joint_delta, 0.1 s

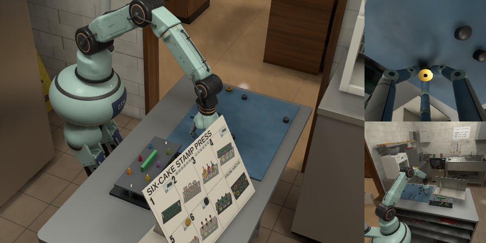R joints 24 43 79 3 52 -28, 534 -246 36, 0 0 -100, 100 4 0, 25, tips 0 -20 146, 18 10 146, -17 10 146. Torso joints 303. Base. Camera 859 -1611 1211, -23 76 -61, 95 30 2

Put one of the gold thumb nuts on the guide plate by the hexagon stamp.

R512471496500534485485t500504499i494497498m505497498
